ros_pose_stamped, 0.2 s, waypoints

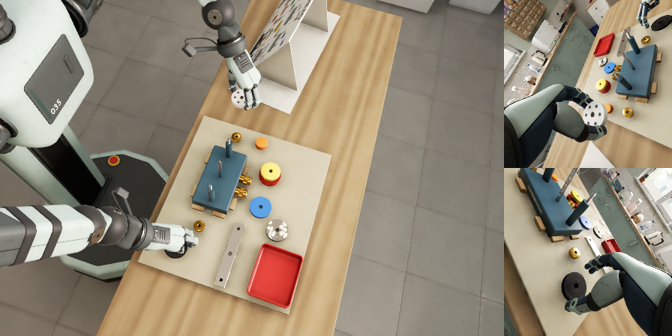R 428 -182 45, -1 2 -100, 94 34 0, 64, tips 12 1 105, 20 77 106, 6 77 105, -9 34 56. L 467 166 157, 0 0 -100, -85 52 0, 42, tips 13 -12 105, 20 -67 105, 5 -67 106, -9 -36 47. Base. Camera 624 -368 936, -9 42 -90, 95 31 5
right_pose: {position: {x: 0.4279, y: -0.1824, z: 0.0450}, orientation: {x: -0.573, y: -0.819, z: -0.003, w: 0.008}}
right_gripper: {position: 0.0637}
right_thumb: {thumb_x: 0.0124, thumb_y: 0.0009, thumb_z: 0.1047}
right_index: {index_x: 0.0198, index_y: 0.0774, index_z: 0.1056}
right_middle: {middle_x: 0.0057, middle_y: 0.0772, middle_z: 0.1051}
right_ring: {ring_x: -0.0086, ring_y: 0.0337, ring_z: 0.0556}
left_pose: {position: {x: 0.4672, y: 0.1662, z: 0.1572}, orientation: {x: 0.488, y: -0.873, z: 0.001, w: 0.002}}
left_gripper: {position: 0.0425}
left_thumb: {thumb_x: 0.0125, thumb_y: -0.0119, thumb_z: 0.1046}
left_index: {index_x: 0.0200, index_y: -0.0669, index_z: 0.1053}
left_middle: {middle_x: 0.0051, middle_y: -0.0672, middle_z: 0.1057}
left_ring: {ring_x: -0.0088, ring_y: -0.0360, ring_z: 0.0473}
base: {forward: 0.0000, left: 0.0000, turn_left: 0.000}

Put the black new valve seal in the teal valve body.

right_pose: {position: {x: 0.4289, y: -0.1838, z: 0.0350}, orientation: {x: -0.573, y: -0.819, z: -0.003, w: 0.008}}
right_gripper: {position: 0.0645}
right_index: {index_x: 0.0197, index_y: 0.0776, index_z: 0.1055}
right_ring: {ring_x: -0.0088, ring_y: 0.0336, ring_z: 0.0551}
left_pose: {position: {x: 0.4670, y: 0.1664, z: 0.1575}, orientation: {x: 0.489, y: -0.873, z: 0.001, w: 0.002}}
left_gripper: {position: 0.0276}
left_thumb: {thumb_x: 0.0139, thumb_y: -0.0300, thumb_z: 0.1015}
left_index: {index_x: 0.0190, index_y: -0.0575, index_z: 0.1042}
left_middle: {middle_x: 0.0051, middle_y: -0.0582, middle_z: 0.1040}
left_ring: {ring_x: -0.0088, ring_y: -0.0356, ring_z: 0.0481}
